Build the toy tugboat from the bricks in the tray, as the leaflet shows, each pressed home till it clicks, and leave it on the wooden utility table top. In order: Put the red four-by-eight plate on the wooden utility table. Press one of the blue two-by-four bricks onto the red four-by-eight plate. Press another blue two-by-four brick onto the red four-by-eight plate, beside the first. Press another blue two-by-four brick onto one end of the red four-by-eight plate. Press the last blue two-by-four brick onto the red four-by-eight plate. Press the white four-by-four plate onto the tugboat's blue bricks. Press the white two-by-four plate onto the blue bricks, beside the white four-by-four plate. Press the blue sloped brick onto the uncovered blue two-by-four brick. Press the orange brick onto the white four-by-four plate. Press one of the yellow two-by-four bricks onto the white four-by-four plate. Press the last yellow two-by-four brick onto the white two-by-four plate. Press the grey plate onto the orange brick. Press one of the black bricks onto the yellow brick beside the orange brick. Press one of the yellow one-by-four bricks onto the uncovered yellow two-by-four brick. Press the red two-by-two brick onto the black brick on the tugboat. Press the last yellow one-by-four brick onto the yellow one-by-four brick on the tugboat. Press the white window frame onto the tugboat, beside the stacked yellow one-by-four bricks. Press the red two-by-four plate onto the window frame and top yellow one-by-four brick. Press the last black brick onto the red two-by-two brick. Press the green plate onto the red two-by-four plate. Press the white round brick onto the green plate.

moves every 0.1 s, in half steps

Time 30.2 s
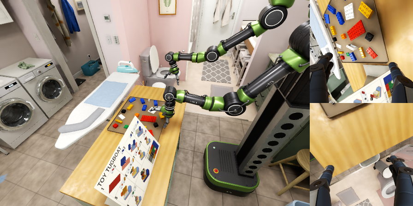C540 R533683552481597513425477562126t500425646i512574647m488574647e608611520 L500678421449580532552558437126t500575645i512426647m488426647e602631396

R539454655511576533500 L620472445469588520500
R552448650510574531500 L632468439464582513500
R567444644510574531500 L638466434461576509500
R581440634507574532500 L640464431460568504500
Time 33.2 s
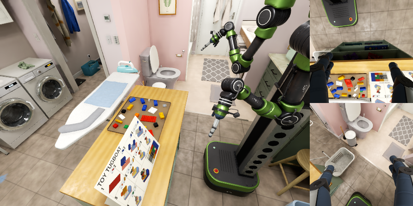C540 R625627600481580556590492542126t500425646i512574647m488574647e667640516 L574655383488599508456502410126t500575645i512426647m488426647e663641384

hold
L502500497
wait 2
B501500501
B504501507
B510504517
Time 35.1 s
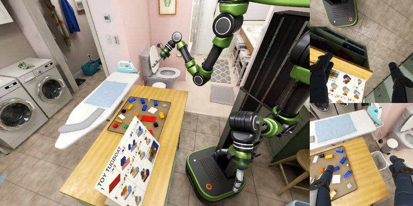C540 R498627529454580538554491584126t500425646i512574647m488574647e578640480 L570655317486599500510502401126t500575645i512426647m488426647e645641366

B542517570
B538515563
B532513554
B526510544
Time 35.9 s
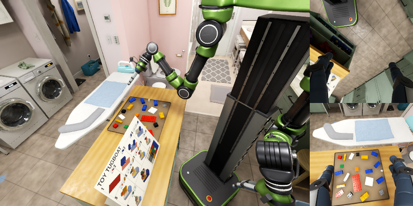C540 R457626474446580525531492595126t500425646i512574647m488574647e548640448 L580655288486599497535502406126t500575645i512426647m488426647e641641355

hold
hold
hold
hold
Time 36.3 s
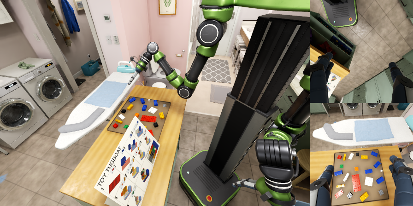C540 R458626476446580525532492595126t500425646i512574647m488574647e548640448 L580655289486599497535502406126t500575645i512426647m488426647e640641354

hold
L503500500
hold
hold
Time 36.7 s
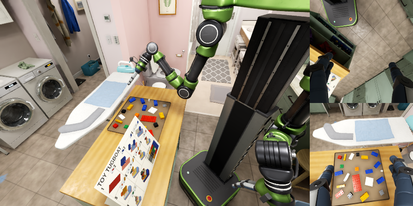C540 R457627475446580525531492595126t500425646i512574647m488574647e548640448 L580655289486599497535502406126t500575645i512426647m488426647e640641354

B497498500
B488491500
B475482500
B464473500
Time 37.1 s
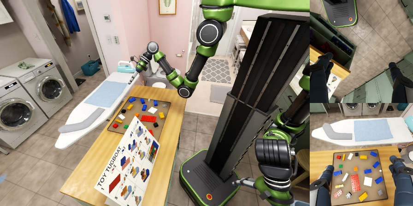C540 R459626478446580525531491595126t500425646i512574647m488574647e550640453 L581656292487599498535502406126t500575645i512426647m488426647e643641360

B457469500
B457469500
B464474500
B476483500
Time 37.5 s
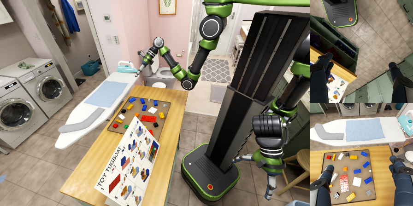C540 R469626502445580524532493595126t500425646i512574647m488574647e557640473 L591654316486599496535501406126t500575645i512426647m488426647e650641379

hold
hold
hold
hold
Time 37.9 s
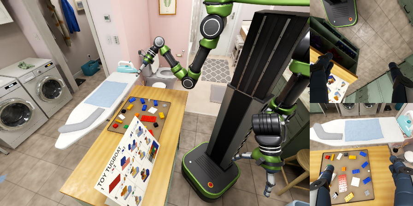C540 R468626501446580525531492595126t500425646i512574647m488574647e559640475 L591656315486599497535502406126t500575645i512426647m488426647e651641381

hold
hold
hold
hold
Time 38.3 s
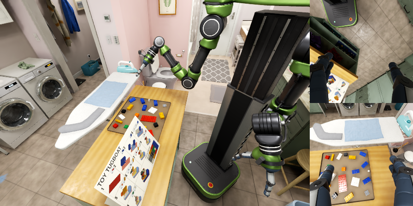C540 R469626503446580525532492595126t500425646i512574647m488574647e559640475 L591655317486599497535502406126t500575645i512426647m488426647e652641382

L497502493
hold
hold
hold
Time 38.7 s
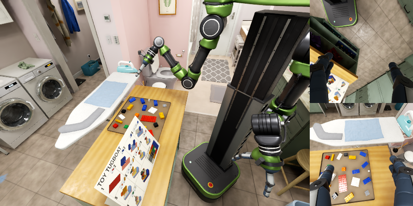C540 R468627502446580525531492595126t500425646i512574647m488574647e558640475 L591655316486599497535502406126t500575645i512426647m488426647e651641381

hold
L494500513505506503500
L483504520510514507500
L470508532517524510500
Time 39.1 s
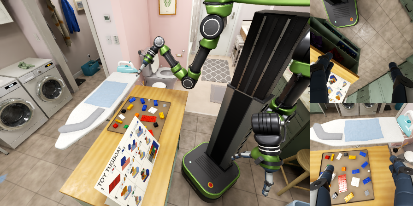C540 R469627503446580525531492595126t500425646i512574647m488574647e559640475 L590655317485599499532504405126t500575645i512426647m488426647e651641381

L464508543521530512500
L461506551524534515500
L462504557523536516500
L465500556523534516500
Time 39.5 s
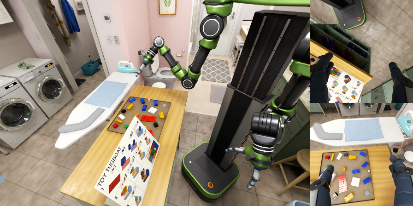C540 R468627502446580525531492595126t500425646i512574647m488574647e558640475 L583657325479597514514517403126t500575645i512426647m488426647e651641381

L469498557523532516500
L476496547521528512500
L483496537517522510500
L491498523
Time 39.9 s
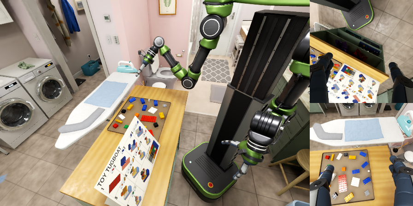C540 R468627502446580525531492595126t500425646i512574647m488574647e558640475 L578656334476593529497529404126t500575645i512426647m488426647e651641381

L496498512505506503500
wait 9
L503500500
hold
hold
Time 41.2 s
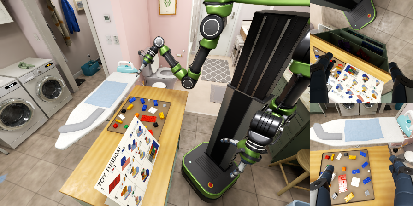C540 R468627502446580525531492595126t500425646i512574647m488574647e558640475 L577656335476592531494531405126t500575645i512426647m488426647e651641381

R505522486498500496500t500504500i500496500m500496500
R507550473495498489500t500512500i500488500m500488500
R511586454493496483500
R513608443491496479500t500511499i500489499m500489499
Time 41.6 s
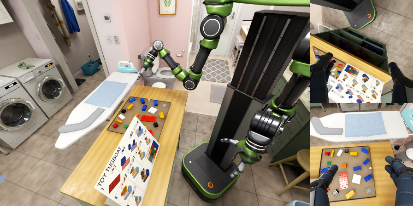C540 R469635498451584522530492595109t500436646i512562647m488562647e561641473 L577656335476592531494531405126t500575645i512426647m488426647e651641381

R515622434487496476500t500511499i500490499m500490499
R514628432489496475500t500511500i500489500m500489500
R515628430487496474500t500512500i500488500m500488500
R514628432489496475500t500513498i500487498m500487498
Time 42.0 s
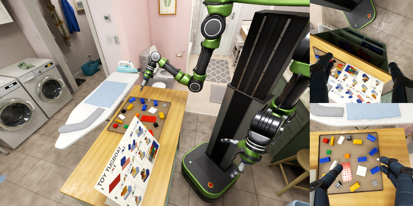C540 R471656486463592516527495596083t500449645i512550647m488550647e568642468 L577656335476592531494531405126t500575645i512426647m488426647e651641381

R514628432489496475500t500512494i500488494m500488494
R514630432489496475500t500513488i500487488m500487488
R514630432489496475500t500509492i500494496m500494496
R514630432489496475500t500511498i500493499m500493499
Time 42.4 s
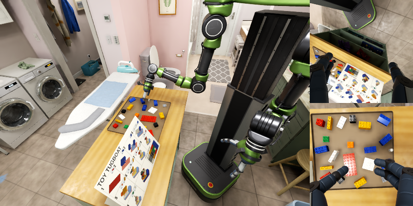C540 R473678475476597509524497597055t500464636i512536638m488536638e572643466 L577656335476592531494531405126t500575645i512426647m488426647e651641381

R514630432489496475500t500503494i500497494m500497494
R514628432489494475500t500506498i500494497m500494497
R512626438489496475500t500497496i500502496m500502496
R511622447489496477500t500501499i500500499m500500499
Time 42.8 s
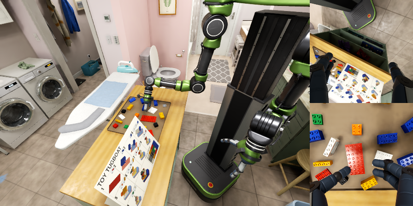C540 R476699464491600503522499598048t500468633i512533635m488532635e570643465 L577656335476592531494531405126t500575645i512426647m488426647e651641381

R508604461490496480500t500509496i500494498m500494498
R506584475492496484500t500500499i500500499m500500499
R504558488t500505498i500496499m500496499
R503540495t500494499i500503497m500503497
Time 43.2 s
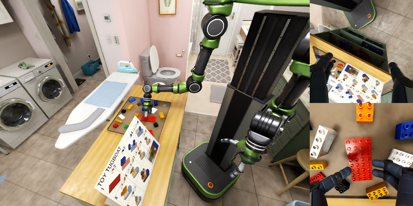C540 R476713460500600499520501598041t500472631i512530634m488530634e565642466 L577656335476592531494531405126t500575645i512426647m488426647e651641381

R503524500
R502514501t500495500i500503498m500503498
hold
hold
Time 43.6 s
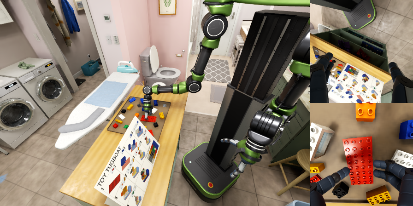C540 R476715460500600498520502598048t500467630i512532631m488532631e564642466 L577656335476592531494531405126t500575645i512426647m488426647e651641381

hold
R503500500
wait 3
R501508498
R501516498
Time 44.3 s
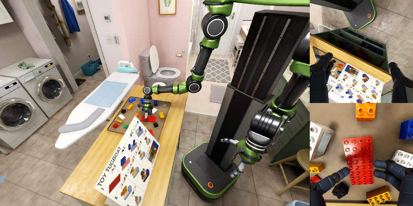C540 R477716460500600498520502598049t500467630i512532631m488532631e564642466 L577656335476592531494531405126t500575645i512426647m488426647e651641381

R501518498501500498500
R500514500
hold
hold
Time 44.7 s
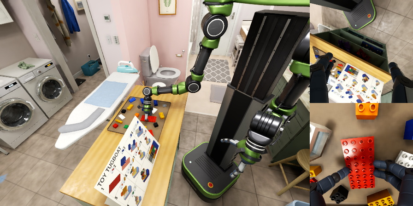C540 R476719460500600499520501598049t500467630i512532631m488532631e563642466 L577656335476592531494531405126t500575645i512426647m488426647e651641381

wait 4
R500500500t500499500
hold
hold
hold
Rt500504499i500496499m500496499
Rt500505499i500495499m500495499
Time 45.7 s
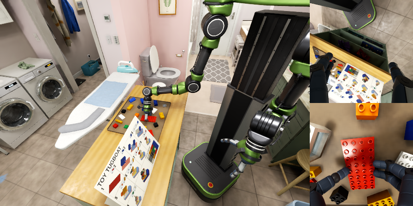C540 R476719460500600499520501598047t500467630i512531631m488531631e562642466 L577656335476592531494531405126t500575645i512426647m488426647e651641381

Rt500500499i500495500m500495500
Rt500502499i500498499m500498499
R503500500t500503499i500498499m500498499
Rt500505499i500498499m500498499
R503498500
R503486500
